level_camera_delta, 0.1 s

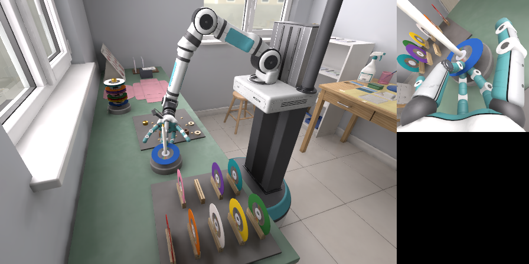R -133 530 724, 3 39 -92, -2 92 39, 3, tips 0 -6 145, 89 -29 145, 7 9 148, -7 9 148, -98 -32 141. Base. Camera 606, 1 54 84, 100 -2 0

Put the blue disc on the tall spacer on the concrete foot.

R501495515500500500501t500499500i500500500m501501499r500501499l501500501 B500500500
